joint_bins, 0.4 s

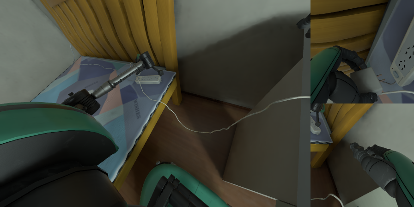R joints 109 60 -57 133 85 -66 25, 501 -61 856, 14 17 -98, 64 74 22, 23, tips 68 88 86, 31 122 114, 5 130 121, -20 123 115, -44 104 100. L joints 48 62 -29 92 3 -83 25, 579 584 603, -30 74 -61, -93 -37 2, 47, tips 19 -14 125, 24 -76 125, 7 -75 125, -10 -43 56, -22 -42 51. Torso joints 31. Base. Head 39 35. Camera 261 56 1011, 29 51 -81, 56 -77 -29

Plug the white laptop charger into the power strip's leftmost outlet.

128 128 128 128 128 128 128 62 128 128 128 128 128 128 128 128 128 128 128 128 128 128 128 136 112 121 106 115 138 130 84 128 128 128 128 128 128 128 128 128 128 128 128 128 128 128 128 128 128 128 128 128
